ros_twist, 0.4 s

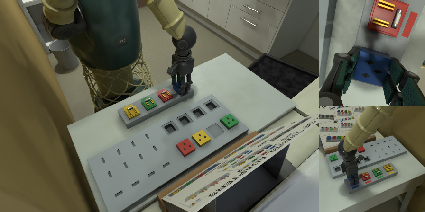R 566 94 69, -1 0 -100, -100 3 1, 50. Camera 1062 -315 705, -55 32 -77, 55 84 -4

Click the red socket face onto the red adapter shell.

twist: {linear: {x: 0.001, y: 0.000, z: 0.005}, angular: {x: 0.00, y: -0.01, z: 0.00}}
gripper: {position: 0.064}
